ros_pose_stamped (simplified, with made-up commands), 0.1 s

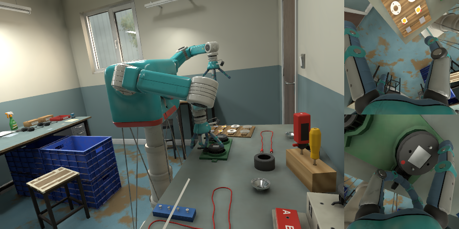R 290 -61 42, 8 -4 -100, -26 -96 2, 0, tips 0 -5 110, 88 0 115, 0 5 110, -75 0 122. L 314 395 316, -1 0 -100, 0 -100 0, 118, tips 0 66 124, 96 0 108, 0 -65 124, -96 0 108. Base. Camera 462 -1033 453, -31 93 -23, 95 28 -13
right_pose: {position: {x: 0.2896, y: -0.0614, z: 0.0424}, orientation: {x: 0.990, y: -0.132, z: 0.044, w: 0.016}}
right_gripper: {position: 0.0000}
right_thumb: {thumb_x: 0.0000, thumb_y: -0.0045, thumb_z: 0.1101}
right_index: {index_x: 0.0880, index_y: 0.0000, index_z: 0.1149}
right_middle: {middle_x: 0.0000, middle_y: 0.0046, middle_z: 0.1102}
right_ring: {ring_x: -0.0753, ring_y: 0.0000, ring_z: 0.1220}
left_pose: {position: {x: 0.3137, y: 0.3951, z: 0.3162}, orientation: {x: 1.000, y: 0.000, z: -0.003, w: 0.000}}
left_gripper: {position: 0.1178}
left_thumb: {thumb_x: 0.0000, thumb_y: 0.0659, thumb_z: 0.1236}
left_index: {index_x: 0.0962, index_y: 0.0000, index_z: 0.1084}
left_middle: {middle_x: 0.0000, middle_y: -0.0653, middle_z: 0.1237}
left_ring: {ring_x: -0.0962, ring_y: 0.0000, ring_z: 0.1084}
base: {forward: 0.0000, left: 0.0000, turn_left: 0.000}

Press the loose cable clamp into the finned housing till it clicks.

right_pose: {position: {x: 0.2902, y: -0.0743, z: 0.0651}, orientation: {x: 0.990, y: -0.132, z: 0.042, w: 0.016}}
right_gripper: {position: 0.0006}
right_thumb: {thumb_x: 0.0000, thumb_y: -0.0011, thumb_z: 0.1078}
right_index: {index_x: 0.0820, index_y: 0.0000, index_z: 0.1189}
right_middle: {middle_x: 0.0000, middle_y: -0.0031, middle_z: 0.1058}
right_ring: {ring_x: -0.0755, ring_y: 0.0000, ring_z: 0.1223}
left_pose: {position: {x: 0.3116, y: 0.3922, z: 0.3059}, orientation: {x: 1.000, y: -0.008, z: 0.001, w: 0.000}}
left_gripper: {position: 0.1022}
left_thumb: {thumb_x: 0.0000, thumb_y: 0.0569, thumb_z: 0.1226}
left_index: {index_x: 0.0957, index_y: 0.0000, index_z: 0.1087}
left_middle: {middle_x: 0.0000, middle_y: -0.0553, middle_z: 0.1227}
left_ring: {ring_x: -0.0957, ring_y: 0.0000, ring_z: 0.1087}
